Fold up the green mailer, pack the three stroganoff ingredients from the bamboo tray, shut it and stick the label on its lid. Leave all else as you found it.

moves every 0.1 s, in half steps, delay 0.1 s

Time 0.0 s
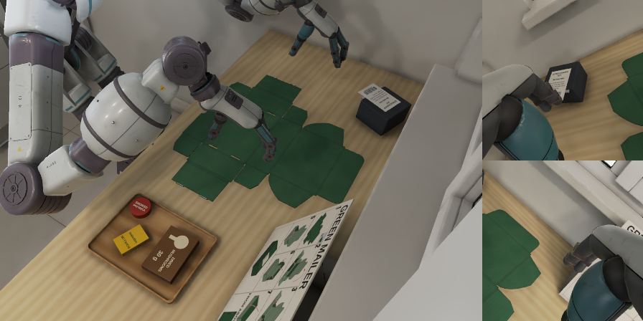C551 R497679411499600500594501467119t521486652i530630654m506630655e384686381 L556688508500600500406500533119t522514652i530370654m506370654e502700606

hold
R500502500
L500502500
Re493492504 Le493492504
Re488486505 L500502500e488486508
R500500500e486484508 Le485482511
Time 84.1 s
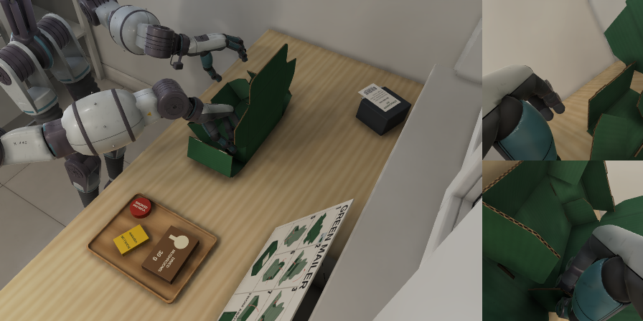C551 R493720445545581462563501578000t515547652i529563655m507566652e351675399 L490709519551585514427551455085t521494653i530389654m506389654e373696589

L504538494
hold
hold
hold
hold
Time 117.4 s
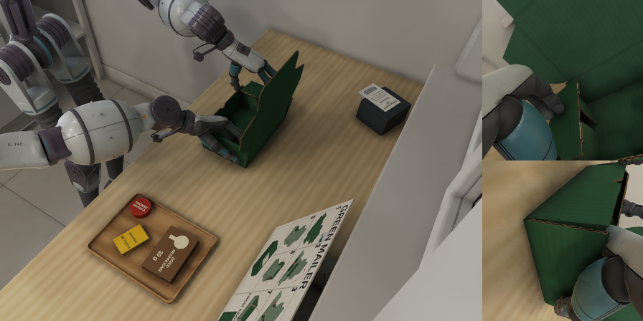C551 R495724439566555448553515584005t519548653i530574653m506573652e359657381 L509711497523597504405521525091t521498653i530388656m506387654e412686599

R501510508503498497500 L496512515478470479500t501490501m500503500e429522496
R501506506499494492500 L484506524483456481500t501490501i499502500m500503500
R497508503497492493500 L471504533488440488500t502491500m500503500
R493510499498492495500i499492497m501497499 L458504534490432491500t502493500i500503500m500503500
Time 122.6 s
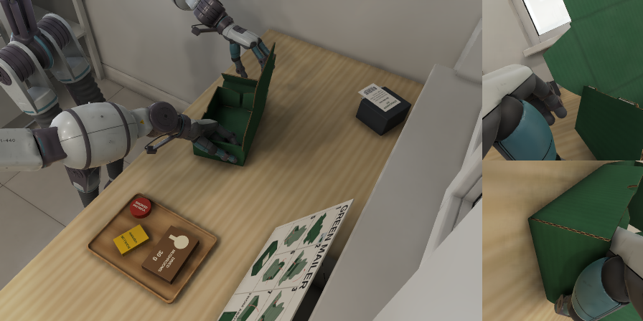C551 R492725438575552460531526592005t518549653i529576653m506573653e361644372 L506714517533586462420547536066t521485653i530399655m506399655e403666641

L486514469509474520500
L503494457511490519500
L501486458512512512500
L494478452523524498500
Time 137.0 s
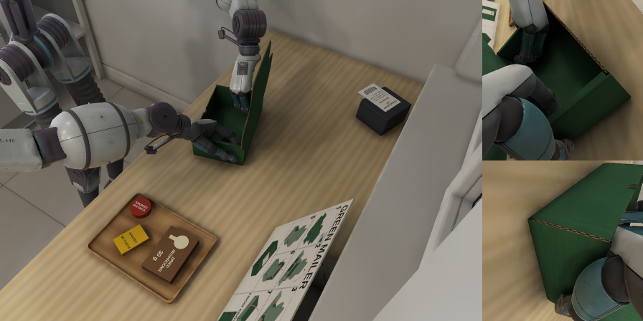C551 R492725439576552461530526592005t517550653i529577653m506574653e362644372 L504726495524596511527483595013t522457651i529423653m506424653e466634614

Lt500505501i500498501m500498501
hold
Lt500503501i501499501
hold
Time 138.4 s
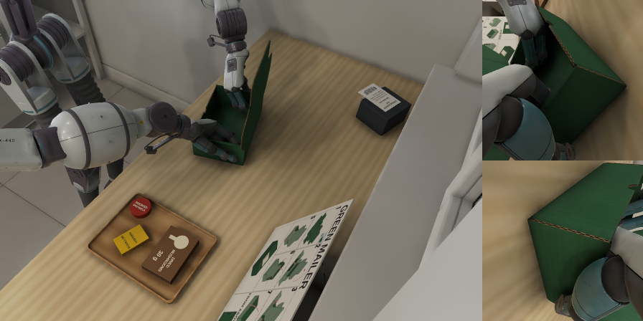C551 R492725439576552461530526592005t518550653i529577653m506574653e362644372 L505725495555583489526496597020t521462653i530421654m506422654e453640627

L512508493486502447500
L509508496489502455500
L507506501492500473500
hold
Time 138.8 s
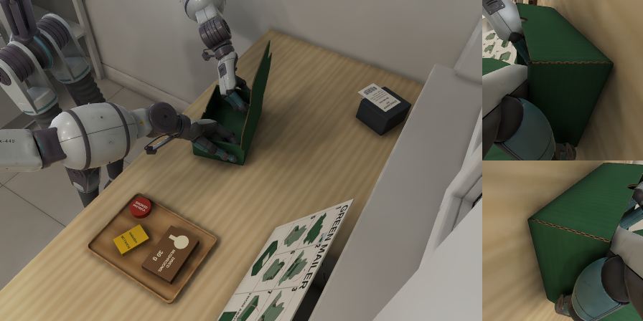C551 R492725439576552461530526592005t517550653i529577653m506574653e362644372 L507725494576563482526497596020t521462653i530421654m506422654e439653630

hold
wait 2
Lt500499500i500499500m500501500
Lt500496500i500503500m500504500
Lt500495500m500505500
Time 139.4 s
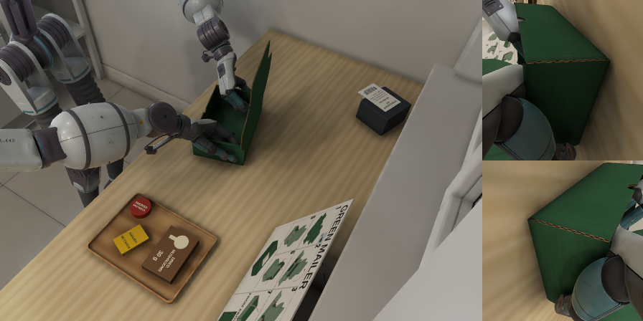C551 R492725439576552461530526592005t517550653i529577653m506574653e362644372 L507725494576562482526497597020t522462653i530421654m506422654e438654630

Lm500505500
Lt500496500i500503500m499500500
Lt500496500i500503501
Lt500496500i500503500
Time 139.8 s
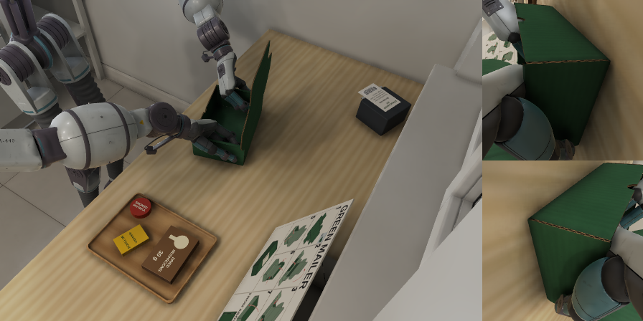C551 R492725439576552461530526592005t517550653i529577653m506574653e362644372 L507725494576562482526497597011t522457653i530425654m506425655e438654630

Lt500496500i500499500
Lt500496500
Lt500499500i500502500m501501500
Lt500495498i500507499m501503499
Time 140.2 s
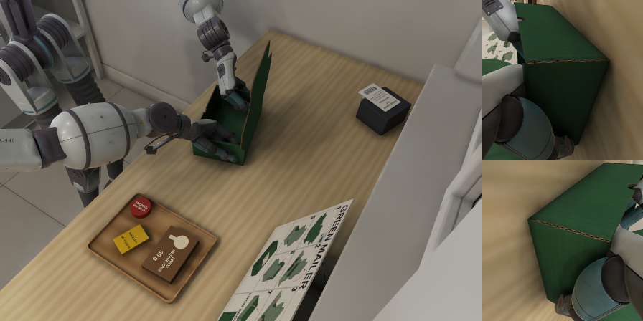C551 R492725439576552461530526592005t517550653i529577653m506574653e362644372 L507725494576562482526497597008t522453654i530424655m505425655e438654630

Lt501490496i500510497m501505498
Lt501487495i499510497
Lm500504499
Lm500504499
Li500509497
hold
R499528498495500489500t505521493i500492498 L502504499t501489497i500508498m500503499
R499528503512494484500t502509497i500497499m500499499 L500516500499500492500t500496499i500503499m500501500
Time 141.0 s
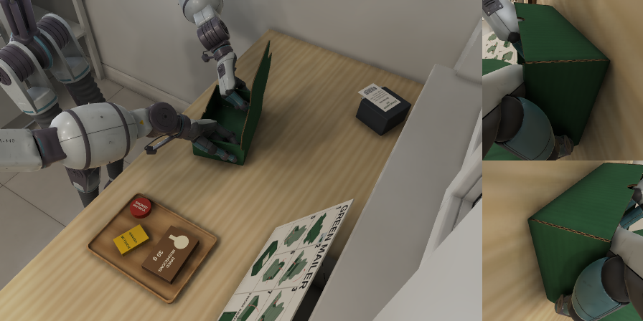C551 R492725439576552461530526592005t517550653i529577653m506574653e361644372 L507725494576562482526497597005t522452653i530427655m506427654e438654630

R500526504534486478500t500499500i500501500m500501500 L498530501496500482500t500501500i499500500m500499500
R501522506530486483500 L498528501501500487500i500499500
R501514502508488488500i500503501m500502501 L500522500508500492500i500498500m500499500e494510496
R505508498496490491500t502505498i500502500m500502500 L508514499507502490500t501499499i500498500m500498500e498506496
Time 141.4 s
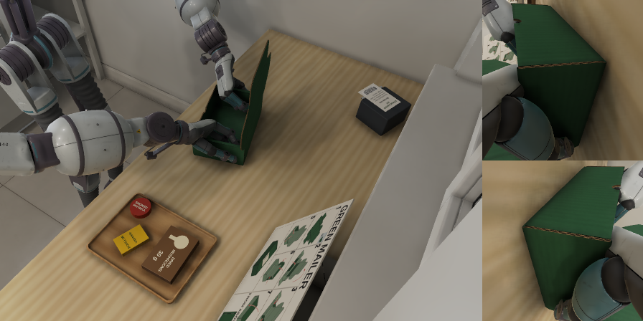C551 R491726441577557472528509596014t515542654i529577653m506574653e360643371 L506726495577561484524495597008t521455653i529426655m506426654e437655629

R505504498496492491500t503505498i500503500m500503500 L508508499504504489500t501501500i500497500m500497500e493508499
R503502497499492492500t504500498i500507500m500507500 L508504499500502491500t501508500i500494500m500494500
R503500497501492493500t506493498i500512501m500510501 L507502497499502492500t500513500i500492500m500491500
R503500497502494495500t507490498 L505504498499500494500t500511500
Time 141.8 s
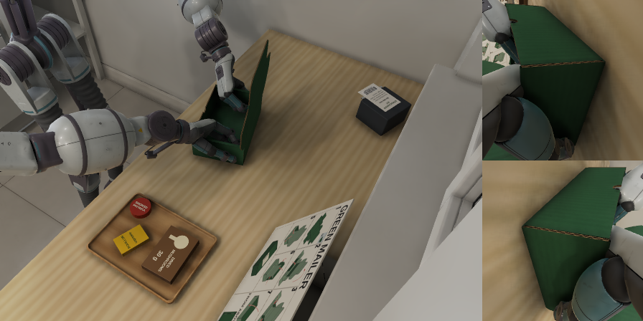C551 R492725441577557472526512596020t517540653i530582653m506579653e361642370 L506726494577562485525491596017t522459653i530422655m506422654e439654629

Rt506490499i500506501m500504501 Lm500497500
Rt501496501i500501501m500500501
hold
Rt498502501i500498500m500498500
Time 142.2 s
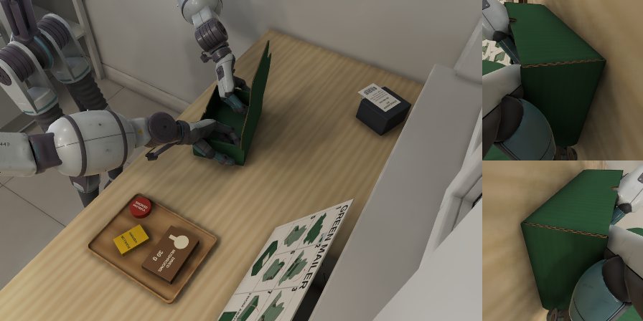C551 R492724440579556473525511596037t523531653i530590654m506585654e360642370 L507725494578561486525491596030t522467653i530417655m506417654e439654629

Ri500498500
R490486502504498505500i500497500
R477452508510500513500t500498500i500499500m500502500 L500508500
R469420509513500514500i500499500m500502500
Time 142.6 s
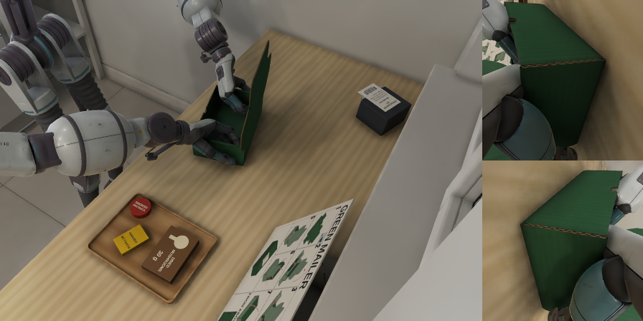C551 R491722440578558474525510596033t522533653i529588655m506584654e361636367 L507725494578561486525491596030t522467653i530417655m506417654e439654629

R464410512513500510500i500499500
R461418500521506502500t500496500i500502500m500504500e455458467
R457432482533520494500t500493500i500506500m500507500e412502479
R461458465537526490500t500490500i500510500m500510500e391536495 L495492502499502503500
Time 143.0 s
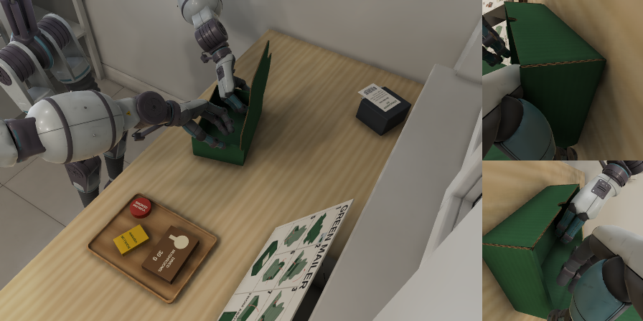C551 R483704441574564479528499596039t521529653i529588655m506587654e353627360 L507726494578561485525491596030t522467653i530417655m506417654e439654629

R468478462535526489500t500489500i500511500m500511500e396554511 L486470504497500508500
R476490465531526491500t500488500i500511500m500511500e405560522 L485450505497500512500
R477496468531526491500t500488500i500511500m500511500e411564530 L481448506497500514500t500497500i500503500m500503500
R479498468530526489500t500488500i500511500m500511500e411566537 L483444505498500510500m500501500
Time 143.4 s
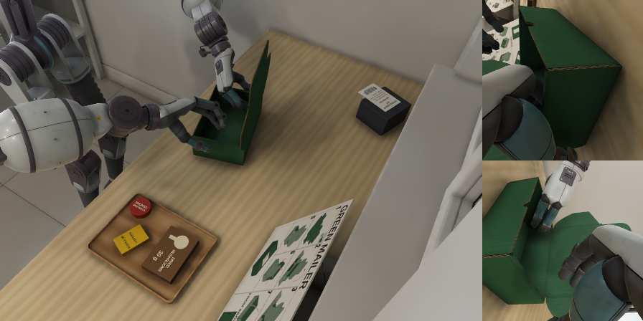C551 R477699434574565481545474585065t521516653i530602655m506601654e333637363 L505718495574565485526494596030t522467653i530417655m506417654e442647633

R476500465529526492500t500489500i500511500m500511500e414568542 L478444505494500507500t499500500i500501500
R476498465529528492500t500489500i500511500m500511500e415568550 L482442508492496506500t500501500i500501500m499500500
R475496463531530491500t500491500i500508500m500509500e416568557 L489450520484488507500t500495499i500504499m500502499
R477494462532530488500e419566564 L495456528475480507500t500499500i500501500m500501500e458500538
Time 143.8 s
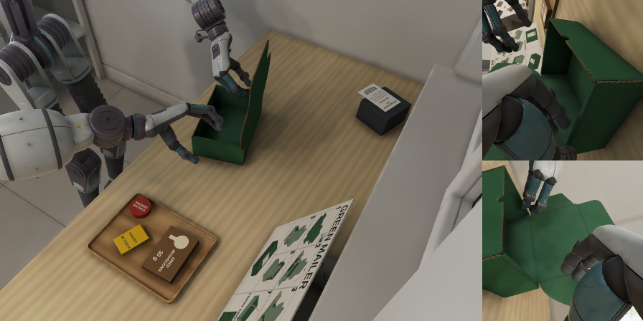C551 R473698427574565481558454568093t521502653i530616655m506615655e317649371 L501706496571568483524500597027t521466653i529419655m506418654e441642638

R473498457534534492500t500499500i501500500m500501500e420564568 L496472537468472507500t500497500i500502500e443510540
R472492447537540495500t500497500i500503500m500503500e425558568 L503476542462464508500t500502501i500498501e427524538
R472492436538544501500t500495500i500505500m500505500e441536550 L505490546458460510500i500499500e413540531
R476494430533544510500e469500509 L507498545460460509500t500501500e407550521
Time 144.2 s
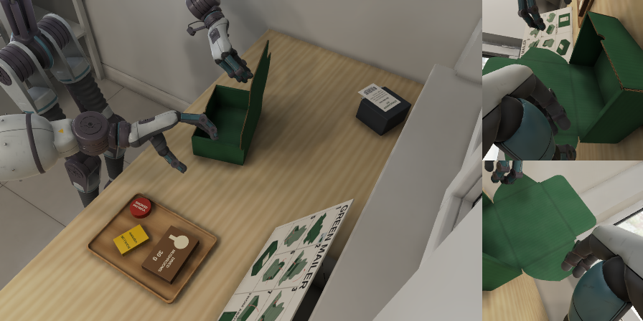C551 R467696417571567480569438538102t521497653i530620655m506619655e303658382 L501699504570569481502524597024t521464653i529421655m506419654e428646646

R482490425528542518500e498470475 L510494542462462508500e397562508
R487494421523542527500e520450452 L510496542460462509500e378580495
R489498415520540535500e534442443 L507498545460460509500e359596477
R490498408520540539500e544442446 L508494547458458510500
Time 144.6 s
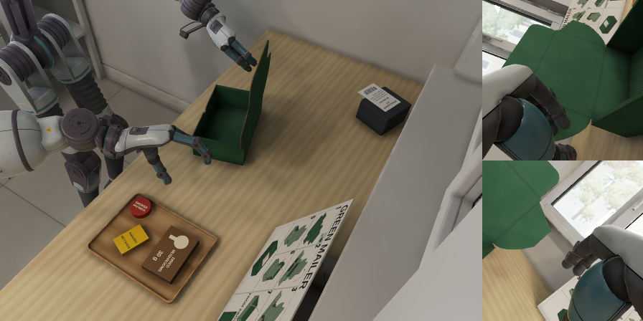C551 R463696401553581476584446503110t521493653i530623655m506623655e305649373 L503697512570569480474550583025t522464653i529420655m506419654e406659646

R487504401521542543500e548450455 L507492551457456512500
R485520397523542542500e548464466 L510492548457454517500
R486536395522538541500 L514494542459456522500
R488552394518534536500 L524490529462464534500
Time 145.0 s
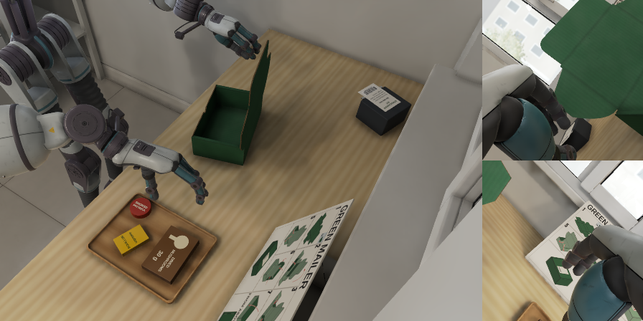C551 R459699381521596479592474471110t521493653i530623655m506623655e314641366 L505695522568571480447566553025t522464653i529420655m506419654e381675635

R491558399515530530500 L531484515467472543500
R494548433509520520500 L538484501472482551500
R499522472504508509500 L538486488477494558500
R500504496 L541482480483502560500
